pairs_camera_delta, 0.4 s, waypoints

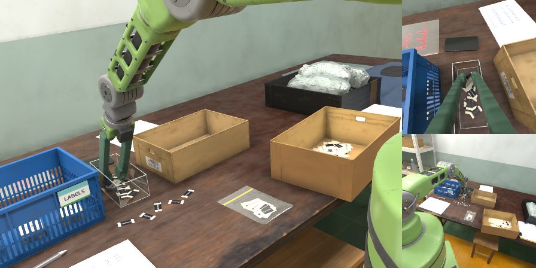R -246 112 1090, -21 67 71, 81 -29 52, 20. Camera 1282, -9 -92 -37

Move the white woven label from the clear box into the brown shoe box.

position x=+1 y=+6 z=+1 rotation rx=-0.3 ry=+0.0 rz=-0.1 grip=-10
